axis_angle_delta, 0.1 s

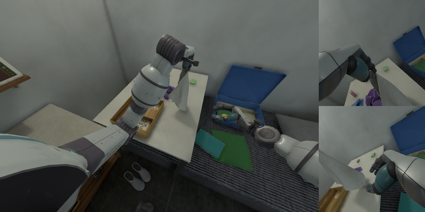R 687 -146 160, 9 90 -42, 100 -10 1, 45, tips 21 26 153, 30 90 155, 6 91 154. L 761 95 375, 40 -6 -92, -91 12 -40, 0, tips 18 -49 153, 31 -60 153, 5 -62 155. Base. Head 22 49. Camera 173 30 689, 61 25 -75, 37 -93 0

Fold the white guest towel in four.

right position: -0.7 0.5 0.3; rotation: 0.01 -0.01 -1.00 5.3; gripper: 4.5; thumb: 0.0 0.0 0.0
left position: 0.6 -0.8 0.1; rotation: -0.04 0.09 0.99 5.4; thumb: 0.6 -3.0 -1.3; index: -0.2 1.5 -0.7; middle: 0.2 1.1 -0.6
base: 0.0 0.0 0.0
